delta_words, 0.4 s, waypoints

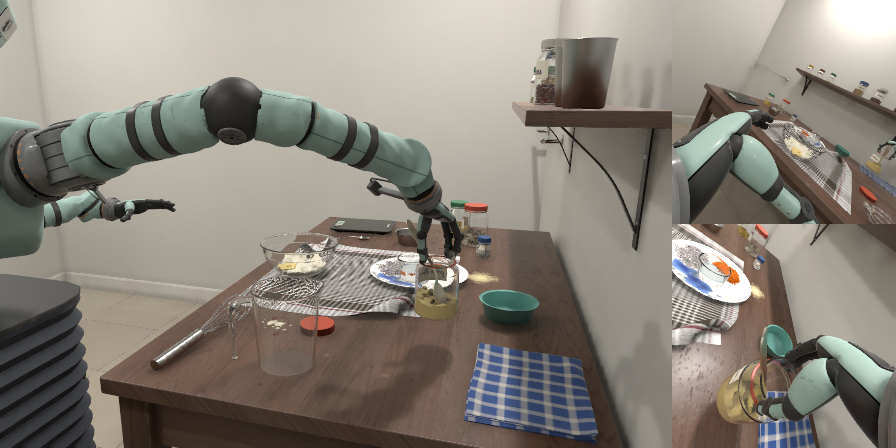R 183 282 928, -1 100 0, 81 0 59, 53, tips 14 9 105, 17 75 105, 3 75 106. L -498 311 1392, 71 19 -68, -70 10 -71, 81, tips 12 32 89, 18 -110 90, 3 -110 91. Camera 468, 0 24 97, 100 0 0

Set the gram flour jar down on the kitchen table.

R right 10 down 28 near 14 cw 2 close 15t503543485i500470494m501485498 L right 0t500500500i500500500m500500500
